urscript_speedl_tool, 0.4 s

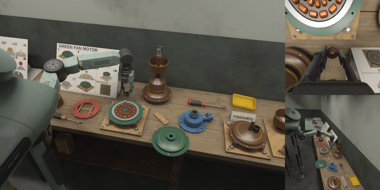R -87 861 1034, 0 100 -1, -98 0 21, 33. Base. Camera 934, 0 65 76, 100 -1 0

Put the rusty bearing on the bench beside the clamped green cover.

speedl(in_tool([-0.047, 0.009, 0.101, 0.00, 0.00, 0.00]), a=5)
rq_move(255)
set_base([0.000, 0.000, 0.000])
